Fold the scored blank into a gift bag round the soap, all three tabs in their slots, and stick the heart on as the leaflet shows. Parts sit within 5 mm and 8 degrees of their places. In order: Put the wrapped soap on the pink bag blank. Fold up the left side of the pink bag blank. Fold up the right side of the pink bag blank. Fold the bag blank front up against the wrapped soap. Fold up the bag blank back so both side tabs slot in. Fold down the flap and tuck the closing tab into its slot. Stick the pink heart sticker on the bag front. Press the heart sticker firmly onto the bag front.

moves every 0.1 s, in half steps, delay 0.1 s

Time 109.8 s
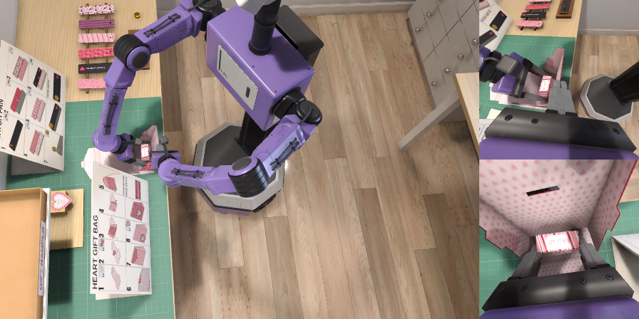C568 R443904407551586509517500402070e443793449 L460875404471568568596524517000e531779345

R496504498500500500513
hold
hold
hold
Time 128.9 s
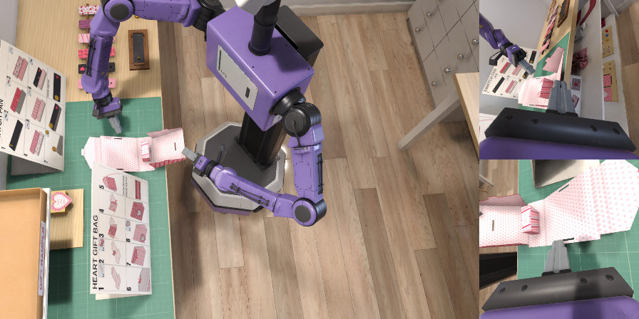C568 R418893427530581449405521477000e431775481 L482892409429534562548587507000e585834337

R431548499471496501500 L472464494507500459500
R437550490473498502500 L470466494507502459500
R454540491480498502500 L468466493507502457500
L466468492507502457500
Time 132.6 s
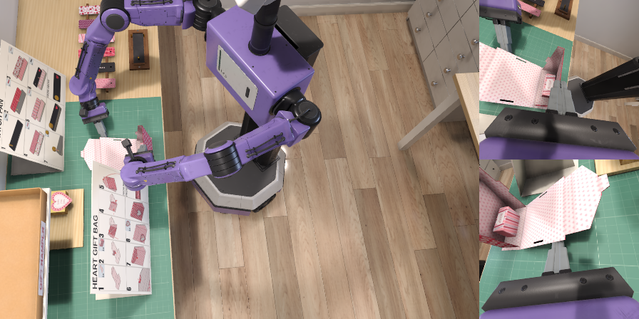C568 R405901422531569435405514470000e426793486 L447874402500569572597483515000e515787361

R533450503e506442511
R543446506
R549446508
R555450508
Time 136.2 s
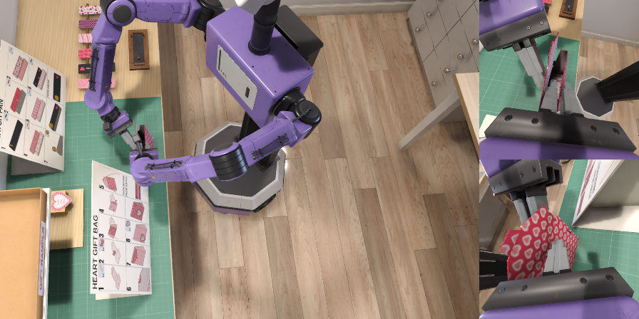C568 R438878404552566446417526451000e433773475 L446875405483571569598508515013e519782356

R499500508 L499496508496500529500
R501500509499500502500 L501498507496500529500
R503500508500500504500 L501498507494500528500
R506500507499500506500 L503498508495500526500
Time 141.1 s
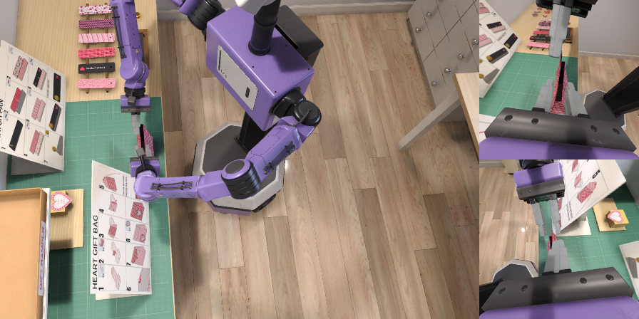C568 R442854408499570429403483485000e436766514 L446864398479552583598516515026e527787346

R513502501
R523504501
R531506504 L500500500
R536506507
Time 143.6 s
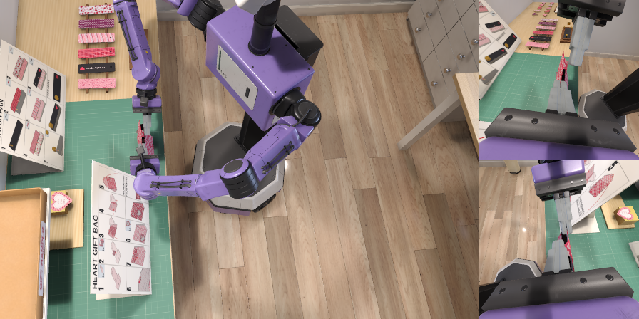C568 R451858410499570428403483485000e433776518 L446864400479552583598516515000e526788347

hold
hold
hold
hold
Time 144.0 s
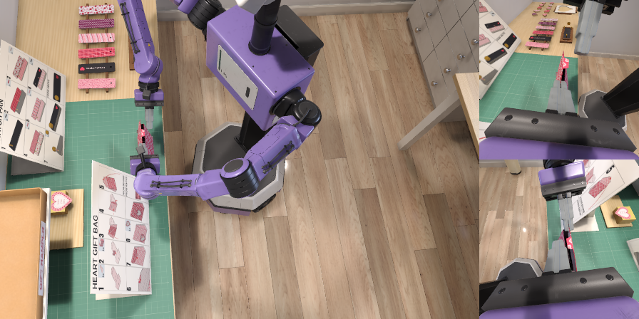C568 R452855414499570428403483485000e436773523 L446864400479552583598516515000e526788347

hold
hold
R484510528
R466524555498500499540
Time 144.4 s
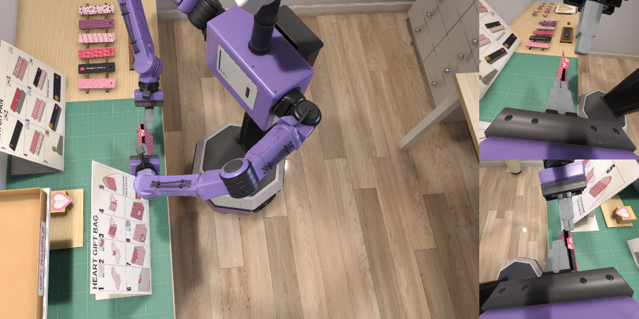C568 R453855414499570428403483485000e436773523 L446864400479552583598516515000e526788347

R453544574495500496540
R454560576490500493540
R474572571483498488537
R497576562476498485500
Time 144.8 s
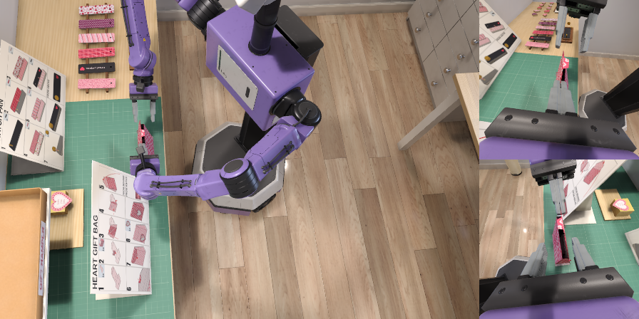C568 R445863425501567425402485485076e440778535 L446864400479552582598516515000e526788347

R506578546473498482500
R502578531473498482500
R491580520477498483500
R482578516478498484500e492566499 Le500500500
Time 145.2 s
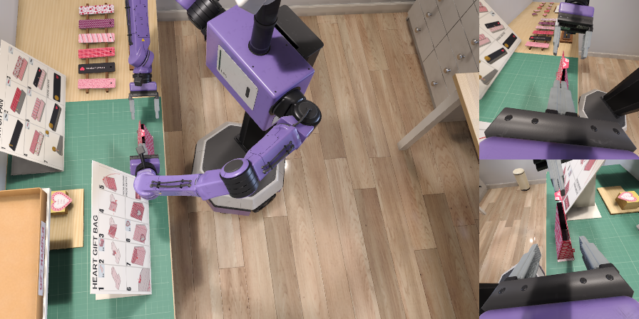C568 R446873431507556418401491485076e443790543 L446864400479552582598516515000e526788347

R478576517480498487500e482548481 Le500500500
R479572513480500487500e469534461 Le500500500
R483578504482500490500
R488582486484500491500
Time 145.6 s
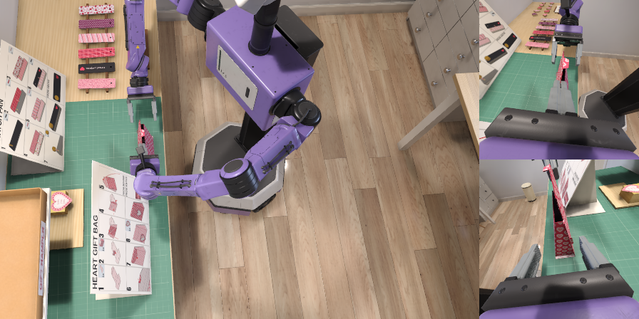C568 R443884433512546412401497485076e441798541 L446864400479552583598516515000e526788347

R496580468490500493500
R505570452
R509554443
R512540442
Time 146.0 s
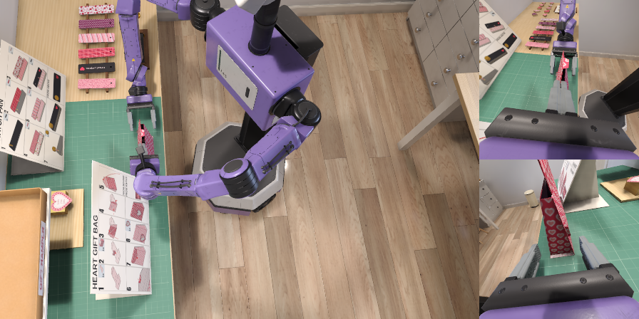C568 R442897427514540410401500484076e433807526 L446864400479552583598516515000e526788347

R510524456
hold
hold
hold
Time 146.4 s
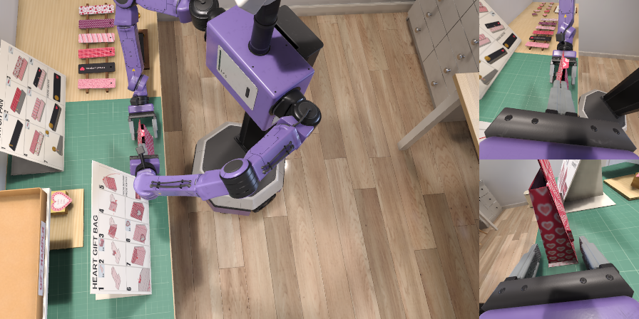C568 R443900422514541410401500485076e431810521 L446864400479552583598516515000e526788347

hold
R500500500500500500494
hold
hold
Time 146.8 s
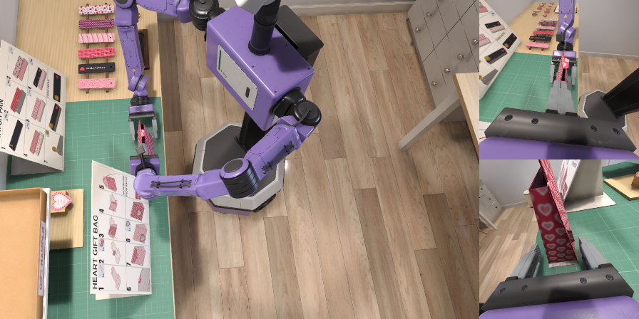C568 R443900422514541410401500485070e431810521 L446864400479552583598516515000e526788347

R500500500500500500494
hold
R500500500500500500494
hold
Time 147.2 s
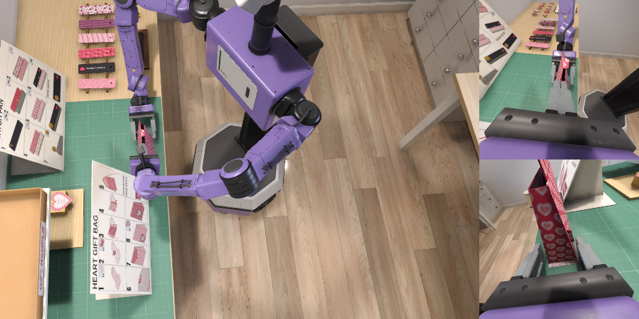C568 R443900422514541410401500485058e431810521 L446864400479552583598516515000e526788347

R500500500500500500494
hold
R502500501500500500494
hold
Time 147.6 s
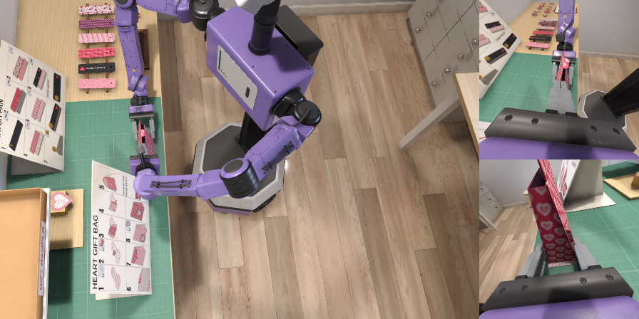C568 R443900422514541410401500485054e431810521 L446864400479552583598516515000e526788347

R500500500500500500494
hold
hold
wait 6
L503500499497500516500
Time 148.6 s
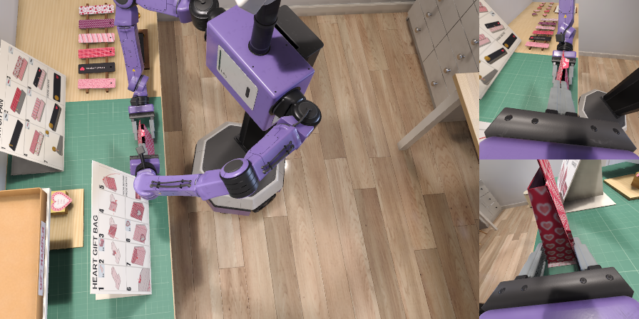C568 R443900422514541410401500485054e431810521 L446864400479552583598516515000e526788347

L504500500495500533500
L506502501494500545500
L509502499493500551500
L509502499493500551500
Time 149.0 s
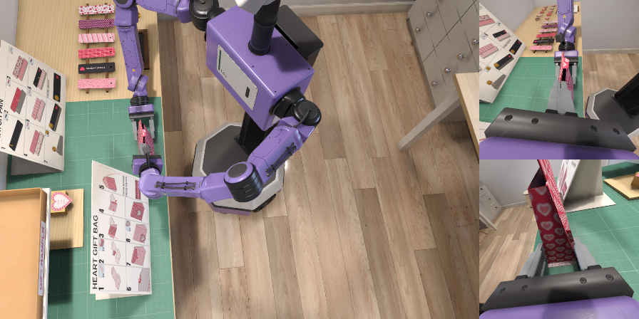C568 R443900422514541410401500485054e431810521 L447865400469550581593534514000e531789343

L506502501492500553500
R502500501 L506502501492500553500
L506502501492500553500
L506502501492500553500
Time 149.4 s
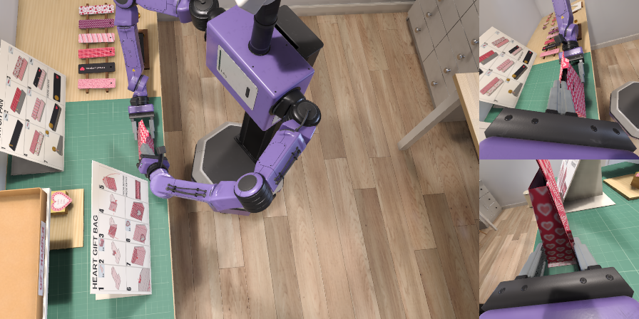C568 R443900422514541410401500485054e431810521 L448865400458544579582556512000e537793338

L504504500492500553500
L504504500492500553500
L504504500494500554500
L504504500494500554500
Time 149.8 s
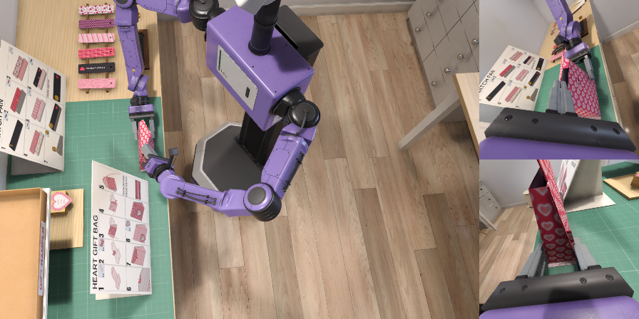C568 R443900422514541410401500485054e431810521 L448866400447534578563577509000e544802334

L504504500494500554500
L504504500492500553500
L504504500492498553500e546590509
L503506499494498554500
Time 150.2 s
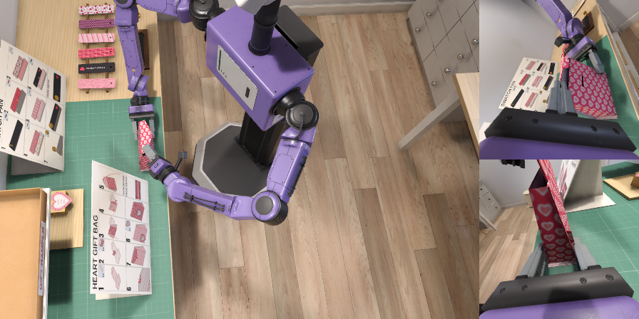C568 R443900422514541410401500485054e431810521 L449867401440521577540592506000e551814333

L503506499494500554500
L503506499494500554500
L503506499494500554500
L500506500494498554500
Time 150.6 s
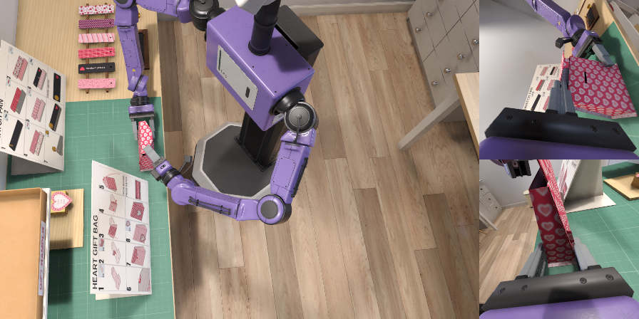C568 R443900422514541410401500485054e431810521 L450868400436507576513599502000e557827335

L500506500494498554500
L500506500492498553500
L500506500492498553500
L498506499492498553500
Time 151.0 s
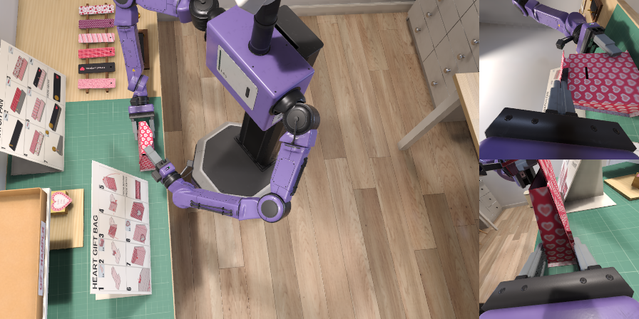C568 R443900422514541410401500484054e431810521 L450869401436492577485599498000e559837340

L498506499496498550500
L498504499497498538500
hold
hold
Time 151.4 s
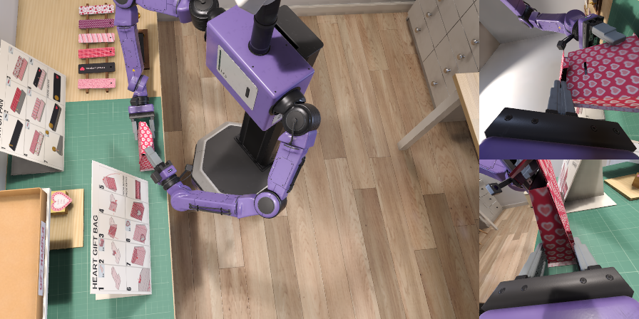C568 R443900422514541410401500484054e431810521 L449870400440479577461592494000e557844346

hold
hold
hold
L503492499
L504488500502498501513
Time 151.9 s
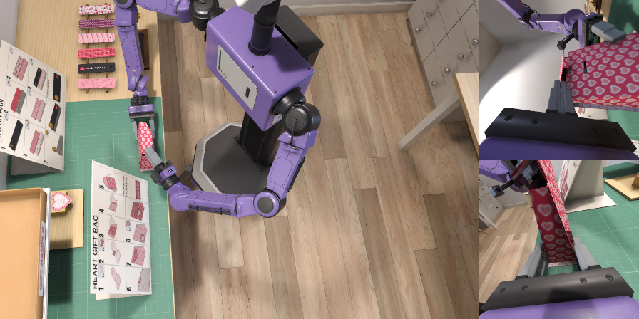C568 R443900422515540410401500484054e431810521 L449870401440479577460591494000e557844347

L508486497
L512490492
L524496469
L534496445501498498506
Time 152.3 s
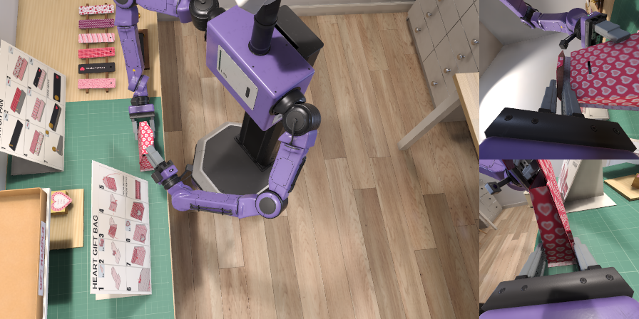C568 R443900422514540410401499484054e431810521 L450869400440478577460591494014e558844346

L536492441500494489500
L530490461501490477500
L514484487504486465500
L504480506503482458500
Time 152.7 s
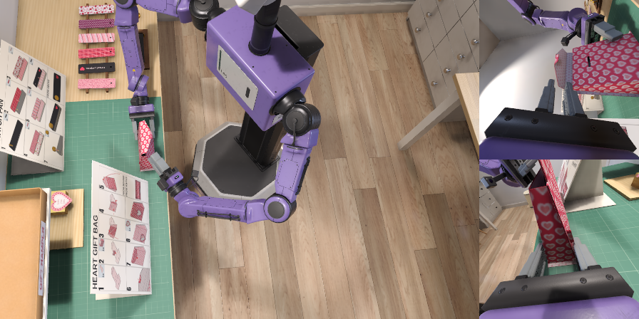C568 R443900422514541410401500485054e431810521 L455868392436482575466594493020e564841342

L497478516503480453500
L497478518502480451500
L497478518504478450500
L498480519502478449500
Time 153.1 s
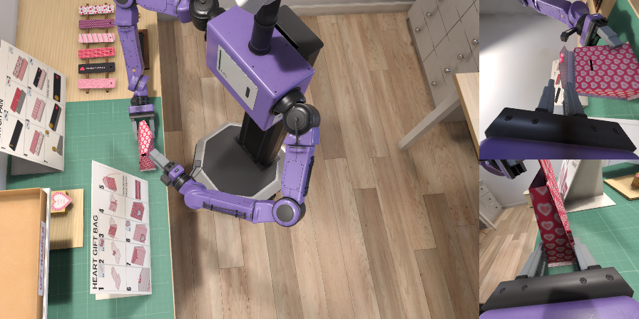C568 R443900422514540410401500485054e431810521 L455864395425500566494600493020e571832336

L498480519504478450500
L500478520502480451500
L500478520502480451500
L500478520502480449500
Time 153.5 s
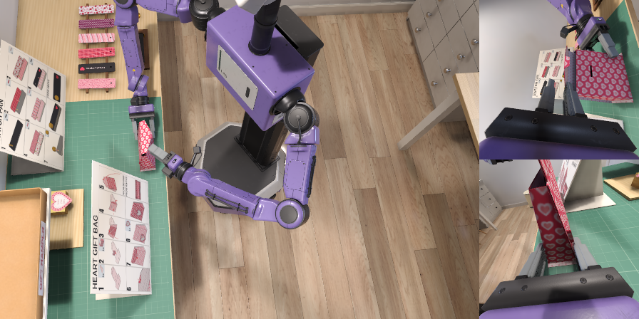C568 R443900422514540410401500485054e431810521 L455861397421517559517598495020e571826333

L497482523502478449500
L490486528502478449500
L480492541502478449500
L467498551502478449500
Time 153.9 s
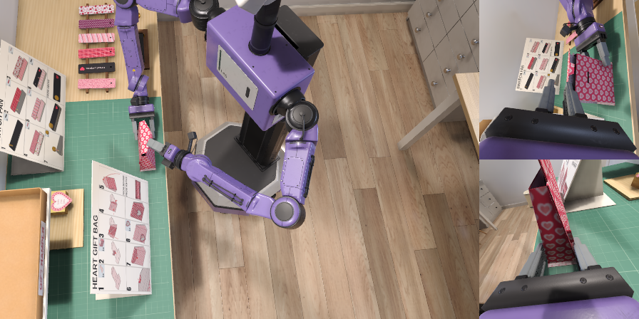C568 R443900422514541410401500485054e431810521 L454858402422539549546589501020e562810329

L458504563502478449500
L455508564501480452500
L468506549500486465500
L483504530
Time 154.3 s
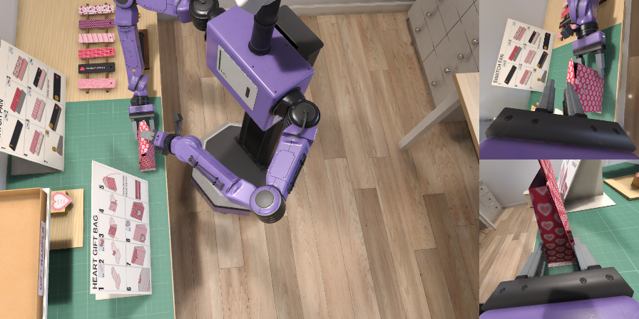C568 R443900422514540410401500485054e431810521 L447859411430557542566575508020e544799334

L495502511499496491500
L499500502
hold
hold
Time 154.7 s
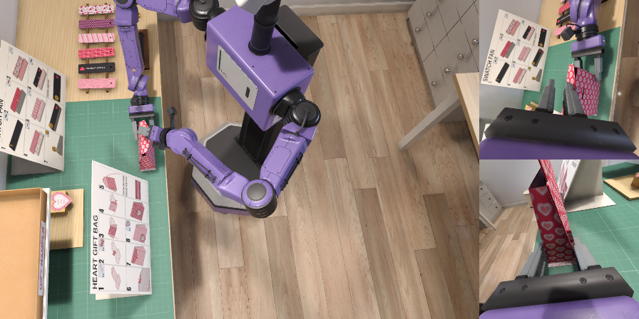C568 R443900422514541410401500485054e431810521 L447859412431560541569572509020e541798335

hold
hold
L500514500502500494500
L498530499502500490500
L500546500502500486500
